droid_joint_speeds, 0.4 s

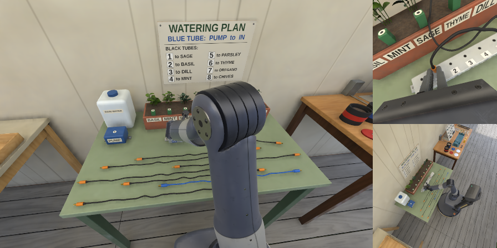R joints -21 31 98 -66 25 90, 589 113 59, 69 -15 -71, -22 -97 0, 11. Torso joints 375. Base. Head -6 41. Camera 24 145 609, 75 -7 -66, -10 -100 0

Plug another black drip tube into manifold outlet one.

[0.00, 0.02, 0.01, -0.04, -0.01, 0.05, 1.00, 0.000, 0.000, 0.000, 0.000, 0.00, 0.00]
